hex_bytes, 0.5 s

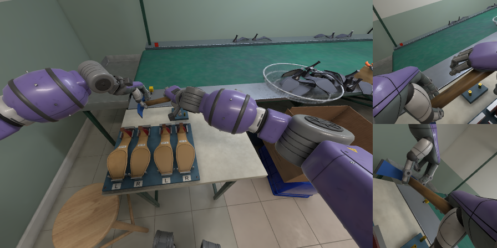R -64 392 450, -7 92 39, -57 -36 74, 96, tips 15 -12 123, 21 106 124, 4 106 126, -12 107 121. L -180 370 431, 28 96 -2, -8 0 -100, 19, tips 16 -30 124, 24 -64 125, 7 -63 126, -10 -42 56. Base. Head 10 50. Camera 510, 0 77 64, 100 0 0

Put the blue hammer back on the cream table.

7277D03CA7FB79C8710008008008008008008008008008008008008007DA7F58057FF7E67F1F5C800800800800800800800800800800800800800800800800800
